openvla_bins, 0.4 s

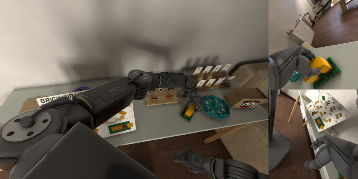R 213 325 457, 0 64 77, -82 -45 37, 47, tips 13 9 104, 20 68 105, 5 69 105, -9 34 55, -18 32 50. L 352 115 638, 7 61 79, -78 -45 43, 26, tips 12 -19 104, 20 -57 105, 5 -58 105, -9 -34 52, -18 -33 48. Base. Head 31 50. Camera 1406, 0 -64 -77

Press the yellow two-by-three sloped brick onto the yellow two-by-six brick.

128 128 128 128 128 128 147 128 128 128 128 128 128 128 128 128 128 128 128 128 128 128 128 131 132 128 128 128 32 129 124 124 127 131 126 128 130 126 128 128 126 127 128 126 128 128 128 128 128
